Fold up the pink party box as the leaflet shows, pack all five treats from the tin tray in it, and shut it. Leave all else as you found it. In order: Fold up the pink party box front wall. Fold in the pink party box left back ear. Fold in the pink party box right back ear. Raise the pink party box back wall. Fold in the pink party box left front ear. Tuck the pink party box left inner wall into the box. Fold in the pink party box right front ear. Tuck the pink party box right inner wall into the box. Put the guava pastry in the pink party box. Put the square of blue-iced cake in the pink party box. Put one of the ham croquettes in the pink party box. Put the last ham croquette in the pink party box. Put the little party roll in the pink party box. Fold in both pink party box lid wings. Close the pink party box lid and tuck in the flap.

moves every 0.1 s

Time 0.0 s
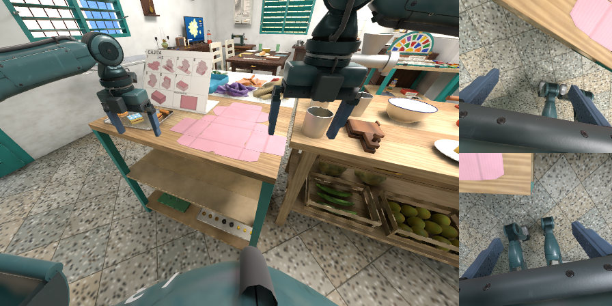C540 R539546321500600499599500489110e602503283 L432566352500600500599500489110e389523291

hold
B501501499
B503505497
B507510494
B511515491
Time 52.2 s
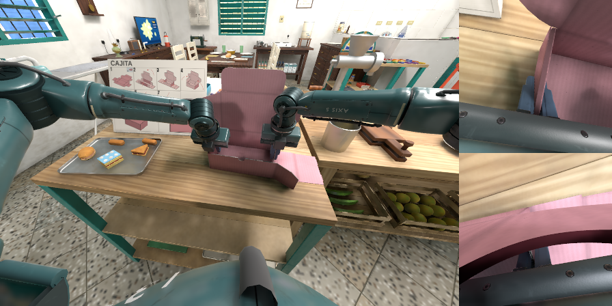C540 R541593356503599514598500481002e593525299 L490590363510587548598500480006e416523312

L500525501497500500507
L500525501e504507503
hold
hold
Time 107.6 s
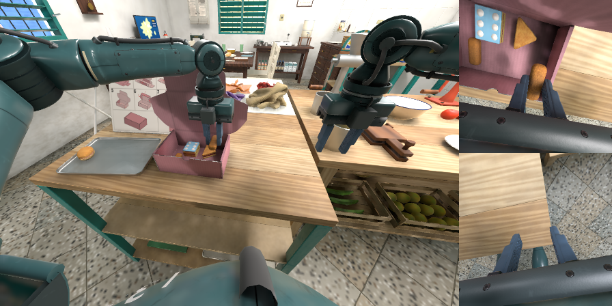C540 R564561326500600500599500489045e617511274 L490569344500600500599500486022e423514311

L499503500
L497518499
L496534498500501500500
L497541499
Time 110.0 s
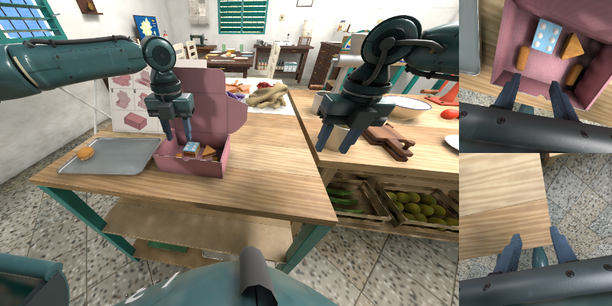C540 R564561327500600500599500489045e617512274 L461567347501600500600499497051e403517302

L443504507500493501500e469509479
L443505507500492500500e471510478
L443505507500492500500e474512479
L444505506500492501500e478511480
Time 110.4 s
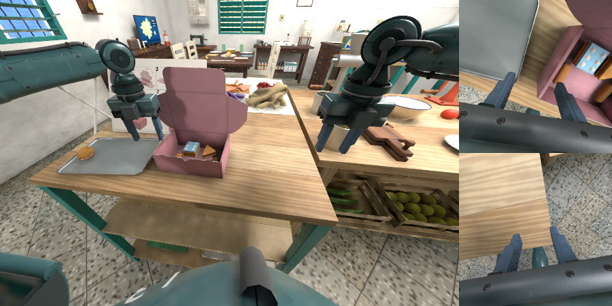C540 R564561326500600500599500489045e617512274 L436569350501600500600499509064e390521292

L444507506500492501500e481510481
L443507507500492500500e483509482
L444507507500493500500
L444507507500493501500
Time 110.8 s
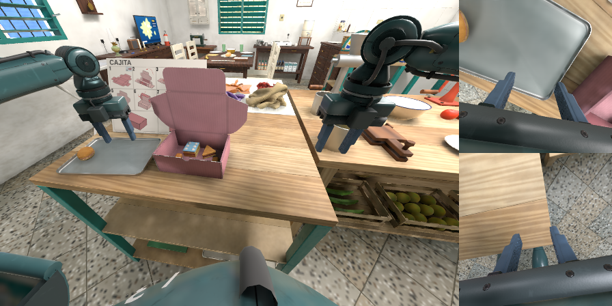C540 R564561327500600500599500489045e617512274 L414572352501600500598499519064e383525284

L444507507500493501500
L444507506500493500500
L444507506500493500500
L444507507500493501500e500501500
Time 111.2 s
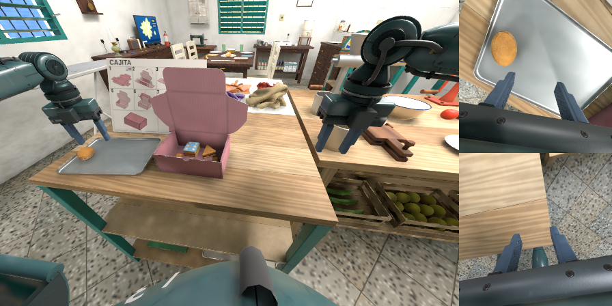C540 R564561326500600500599500489045e617512274 L390575355501600500596499529064e380529280

L444507507500493501500e503498504
L457504505500494501500
L480502503
hold
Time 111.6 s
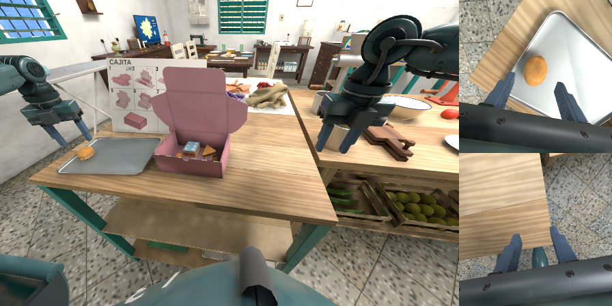C540 R564561326500600500599500489045e617511274 L372577356500600499593500537064e381529282

hold
hold
hold
L500515500500499500500
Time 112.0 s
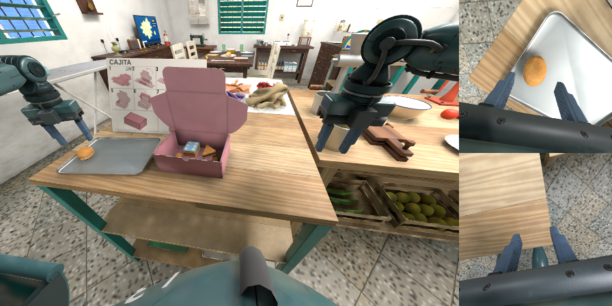C540 R564561327500600500599500489045e617511274 L372577357500600500593500537064e381529282

L500530499500498500500
L500532499500498500500
L500523500
L500512500
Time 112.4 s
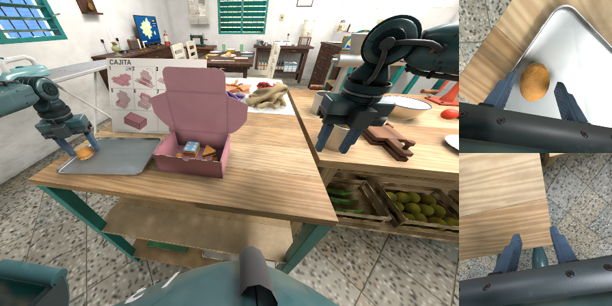C540 R564561327500600500599500489045e617511274 L372589356500600500592500539064e380533282

hold
hold
L500499500500500500497
L500500500500500500496
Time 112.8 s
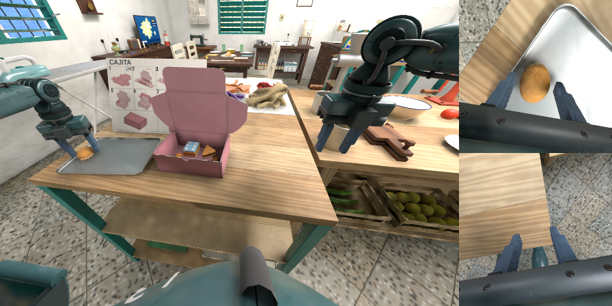C540 R564561326500600500599500489045e617511274 L372589356500600500592500539060e380533282

L500500500
L500500500500500500497
hold
L500500500500500500497
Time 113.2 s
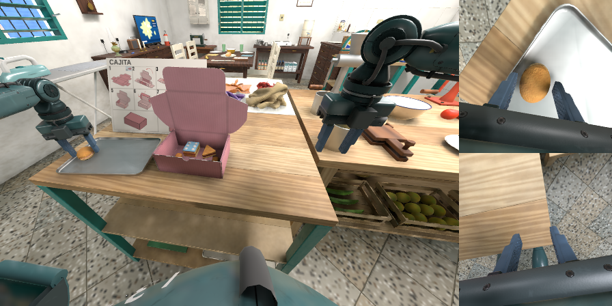C540 R564561326500600500599500489045e617511274 L372589356500600500592500539054e380533282

hold
L500500500500500500497
hold
L500500500500500500497
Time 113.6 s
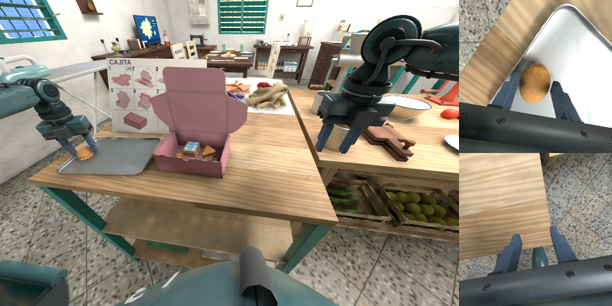C540 R564561326500600500599500489045e617511274 L372589356500600500592500539048e380533282

hold
L500500500500500500497
hold
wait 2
L500500500500500500497
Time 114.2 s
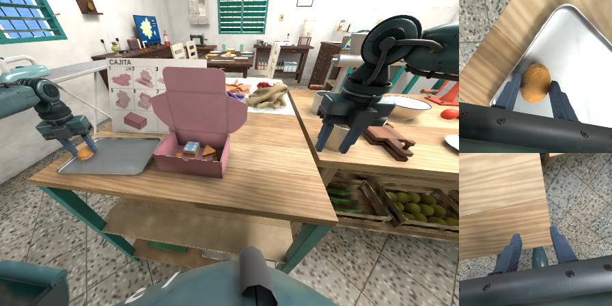C540 R564561326500600500599500489045e617511274 L372589356500600500592500539044e380533282

L500500500500500500496
L500500500500500500509
L500500500500500500497
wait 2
L500500500500500500496
L500500500500500500509
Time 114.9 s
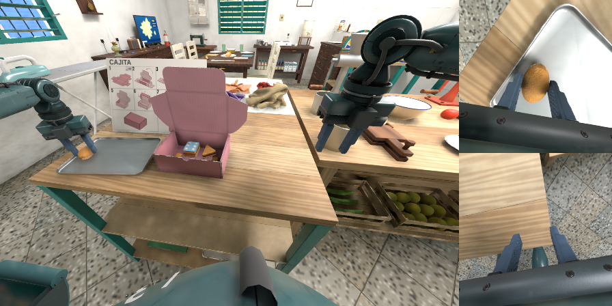C540 R564561327500600500599500489045e617511274 L372589356500600500592500539041e380533282

L500500500500500500497
L500500500500500500509
hold
L500499500
L500496500
L504483500
L510465499500501500500
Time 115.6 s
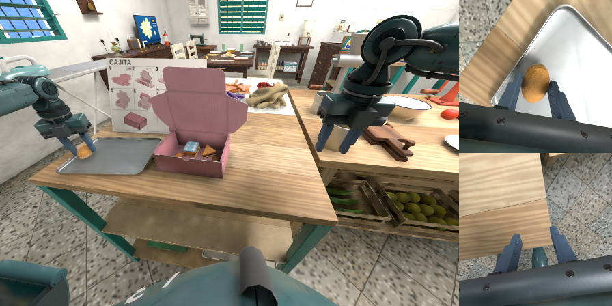C540 R564561326500600500599500489045e617511274 L373586356500600500592500539041e380532281

L523461497500504500500
L540474495500507500500e499491495
L551486494500508500500e500491498
L555490494500508499500
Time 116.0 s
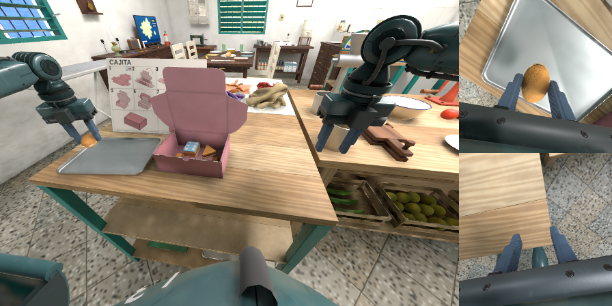C540 R564561327500600500599500489045e617511274 L388574355499600500595501531041e380528280

L555491494499508499500
L555492493499509499500
L556492493500509499500
L556492494500509500500e511490512
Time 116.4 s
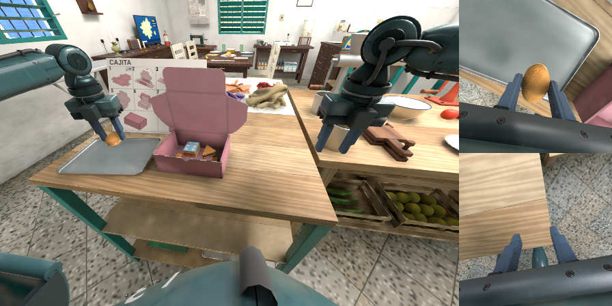C540 R564561326500600500599500489045e617512274 L412570352500600500598500518041e382526283

L556492494500509500500e514489515
L556493494500509499500e516488516
L555495494500509499500
L555496494500509500500
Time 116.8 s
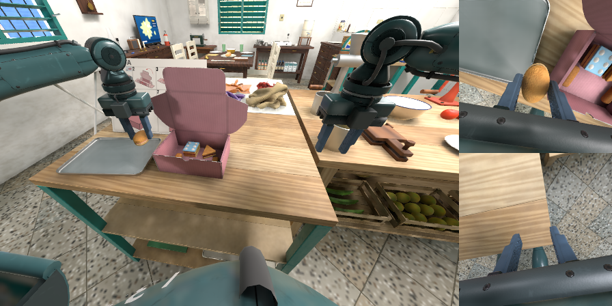C540 R564561327500600500599500489045e617512274 L436568349500600500600500504041e390521291

L556498493500509500500
L556500493500508499500e527491521
L555502493500508499500e530491521
L555504494500508500500e533493521
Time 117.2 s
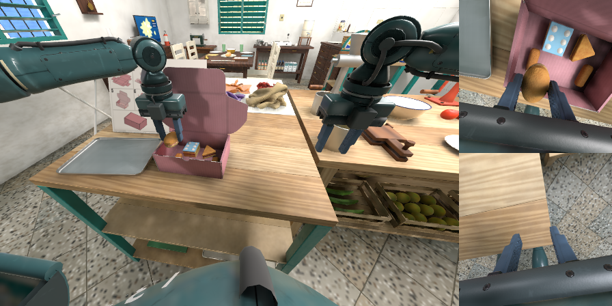C540 R564561327500600500599500489045e617512274 L461568347500600500600500491041e402517301

L543504495500506500500e527496516
L521502498500503499500
hold
hold
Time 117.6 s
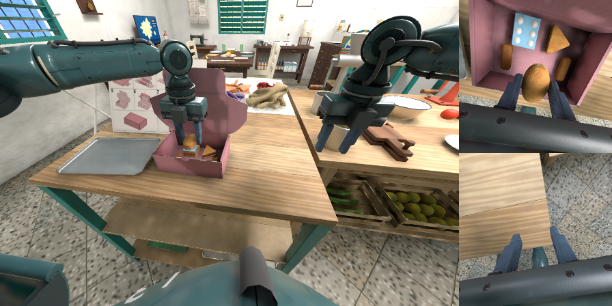C540 R564561326500600500599500489045e617512274 L472569345500600500599500486041e409516305

L499500500
hold
hold
hold
L499499500
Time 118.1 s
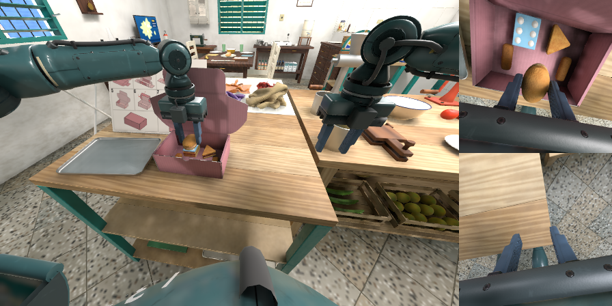C540 R564561326500600500599500489045e617512274 L472569345500600500599500486041e408516305

hold
hold
hold
L500517500
L499533501
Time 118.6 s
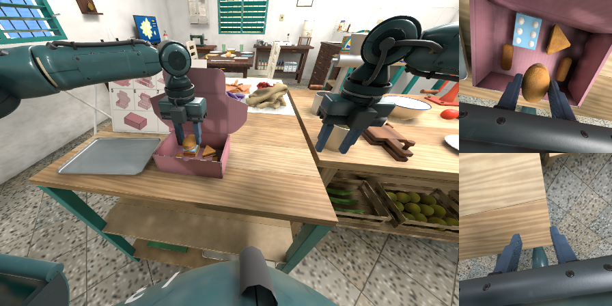C540 R564561327500600500599500489045e617512274 L472571345500600500599500486041e408517305

L499541501
L500539500e499515504
L500531499e501509503
L500521500
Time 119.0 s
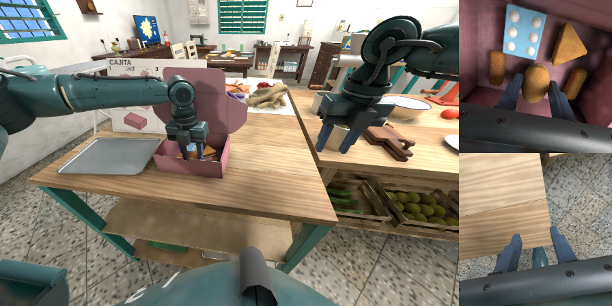C540 R564561326500600500599500489045e617512274 L472587345500600500599500486041e408523307

L501510500
L500503500
hold
hold
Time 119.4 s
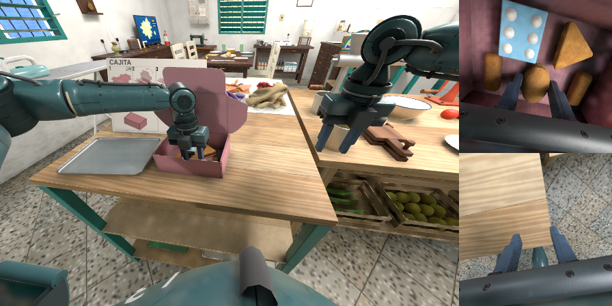C540 R564561327500600500599500489045e617512274 L472590345500600500599500486041e408524307

L500500500500500500514
hold
hold
hold
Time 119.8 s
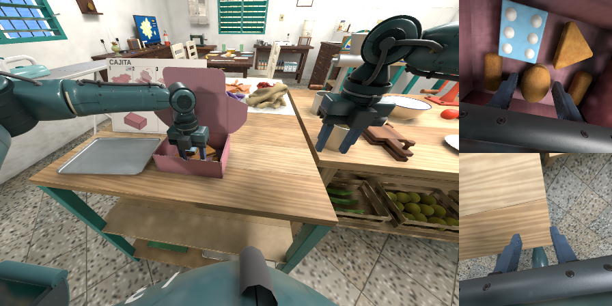C540 R564561327500600500599500489045e617511274 L472590345500600500599500486055e408524307

L500489500
L500469500
L500454500
L500450500
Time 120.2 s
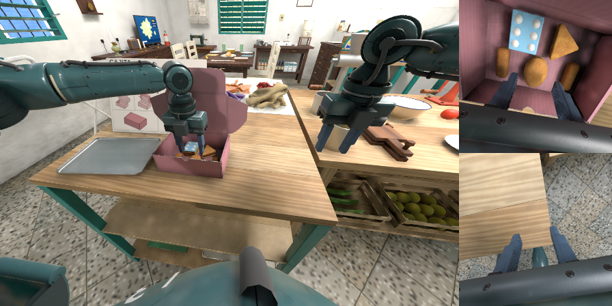C540 R564561327500600500599500489045e617511274 L472576346501600500599499486055e407520306

L501462500e504483496
L501482500
hold
hold
hold
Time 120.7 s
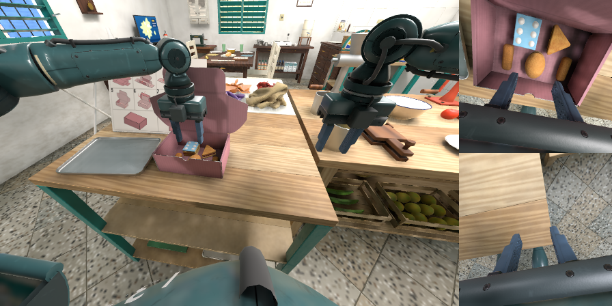C540 R564561327500600500599500489045e617511274 L472568346500600500599500486055e408516305

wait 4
B500501500
B499504501
B498508501
B496512501
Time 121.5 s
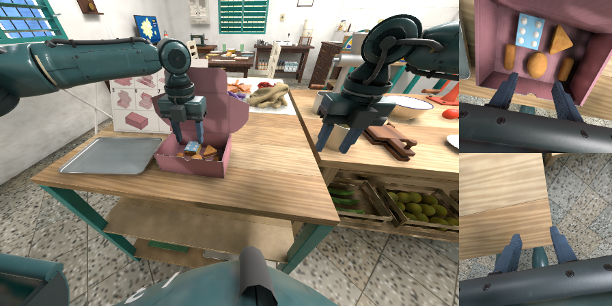C540 R564561327500600500599500489045e617511274 L472568345500600500599500486055e408516305

B495516502
L500500500 B494520503
B493523503
B493526503
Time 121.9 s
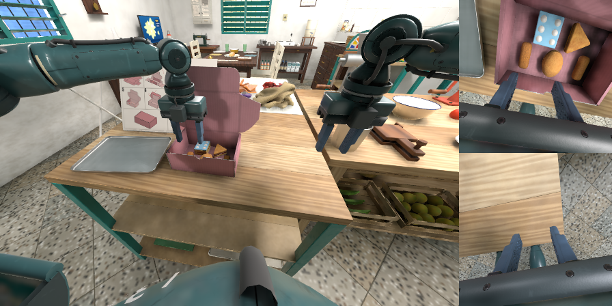C540 R564561326500600500599500489045e617511274 L472568346500600500599500486055e408516305

B492529503
B491531504
B490534505
B489535505
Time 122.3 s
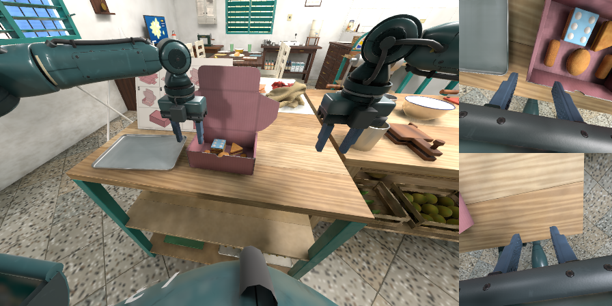C540 R564561327500600500599500489045e617511274 L472568346500600500599500486055e408516305

B489537504
B489537504
B489538505
B489538505
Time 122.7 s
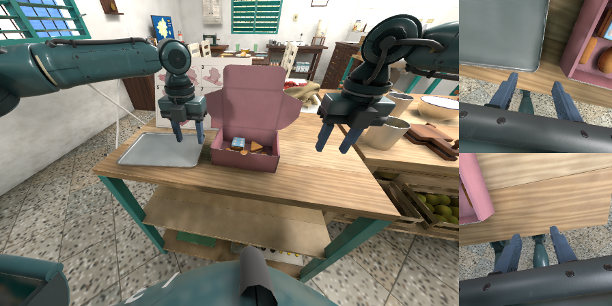C540 R564561326500600500599500489045e617511274 L472568346500600500599500486055e408516305

B489537505
B490536505
B490535504
B490533504
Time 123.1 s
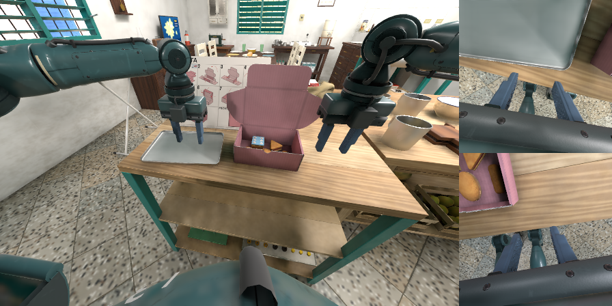C540 R564561326500600500599500489045e617511274 L472568346500600500599500486055e408516305

B491531504
B492528504
B493525503
B493522503
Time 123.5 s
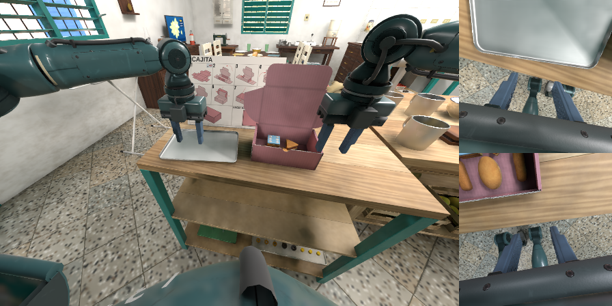C540 R564561326500600500599500489045e617511274 L472568346500600500599500486055e409516305

B494519502
B496515502
B497511501
B498507501
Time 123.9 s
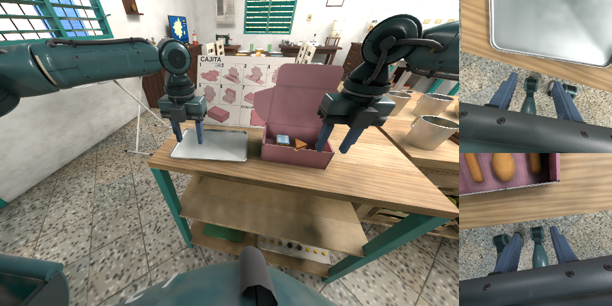C540 R564561327500600500599500489045e617511274 L472568346500600500599500486055e408516305

hold
hold
hold
R514497505499514504500 L515494515506511496491
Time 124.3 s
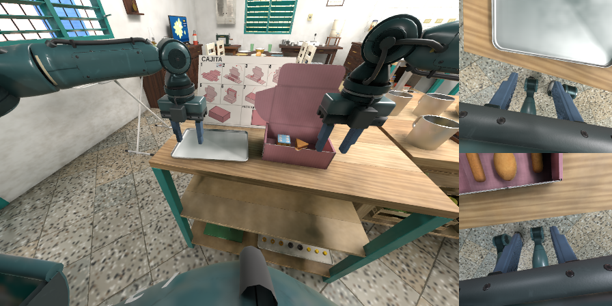C540 R564561326500600500599500489045e617511274 L472568346500600500599500486055e408516305

R528493511498528509500 L530487531512522491500
R536492513498533511500 L538485536514526490500
R534492513498533511500 L537485535514526490500
R532492513498533511500e509504487 L537484535514526489500e517504509
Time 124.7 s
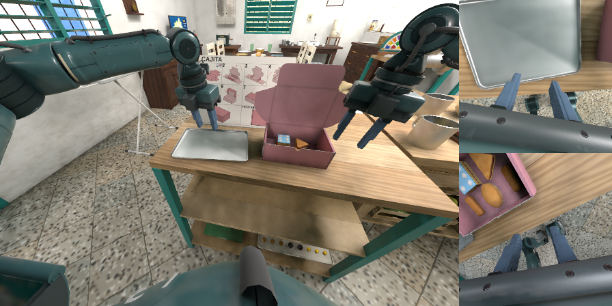C540 R577558332485599500583512446045e623515268 L486562360517597516587493451046e415517309

R531492515498533510500 L538483535515527489500e518505509
R529491516498532510500 L538484534515527489500e519509510
R527492517498532510500 L537484534514526489500
R525493518498533511500 L537484534514526489500
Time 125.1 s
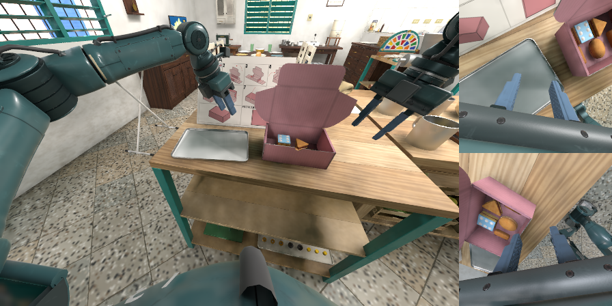C540 R590554339472596507545520413045e625516264 L502555375540588524560495420046e424521314

R523493519498533511500 L537484532514526489500
R519493519498531510500 L535484530514525490500
R516494519498529509500 L533484528513523490500
R518492528498530509500 L523489519509516493500
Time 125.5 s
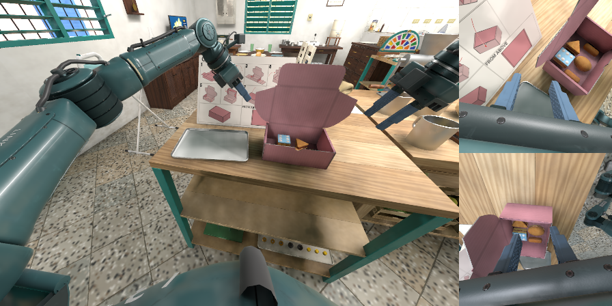C540 R599551347463591519496519402045e626518264 L517548389561576522526506404046e441526318

R522490541498531510500 L510497508
R517489550498532510500e478492531
R509489554498532510500
R503493539499523507500
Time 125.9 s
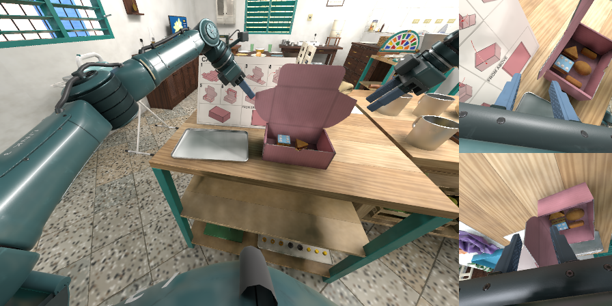C540 R605547365462587532454512412045e617516277 L520547391564574521521509403046e445527318

R500498517500510502500
hold
hold
hold
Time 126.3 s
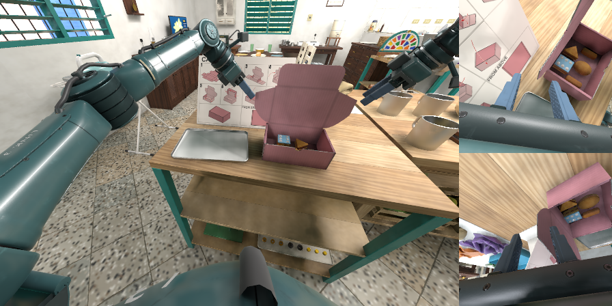C540 R606546372464586537441510420045e614516280 L520547391564574521521509403046e445527318

hold
hold
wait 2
R495511504 L509509501
R489523508 L518519502
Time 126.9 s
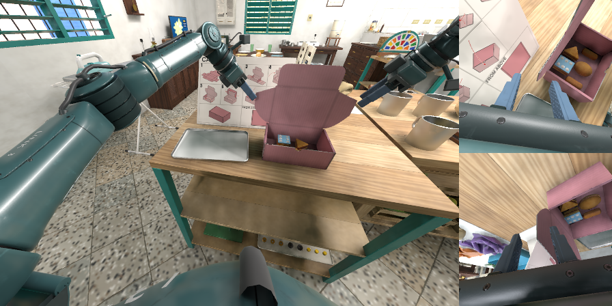C540 R604549373464586537441510420045e614516280 L522550391564574521521509403046e446527319

R488528510 L522524502
R489525509 L520521502
R492515505 L512513501501500500500
R497505501500500500497 L504504499501500500497
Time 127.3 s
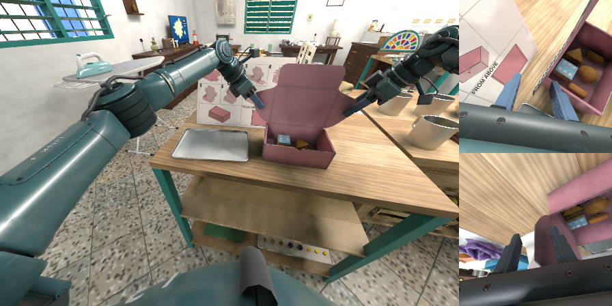C540 R600558376464586537441510420045e614520282 L529557391564574521521510403046e453531319

R498500496 L499500495
R497500491500500500497 L499500490500500500497
R497501489 L499501488e482498500
R496501489500500500497 L499501488500500500497
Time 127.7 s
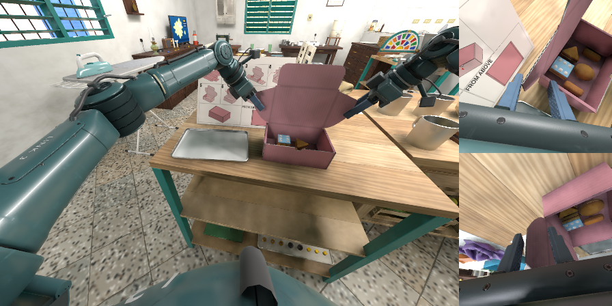C540 R599558372464586537441510420037e617520278 L529557387564574521521510403037e447531319

R496501489 L499501488
R496501490500500500497 L499501488500500500497
R497501493 L499501493
R499500497500500501497 L500500497499501500497
